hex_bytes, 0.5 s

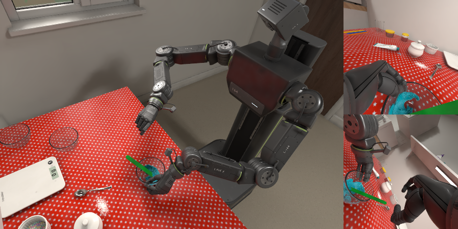R -69 653 524, -43 78 -45, -11 -54 -83, 21, tips 13 16 90, 14 63 91, 5 36 62, -9 34 54, -18 33 48. L -33 768 368, -72 64 26, 19 -17 97, 0, tips 13 -32 104, 17 -43 106, 4 -43 105, -11 -40 102, -23 -40 92. Camera 818, 6 71 70, 100 -8 0

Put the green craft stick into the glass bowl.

7B778C75372583A806BCA8008008008008008008008008008017F38138048008188028058027FF800800FFF7FD81880B8017EB807800800800800800800800800800
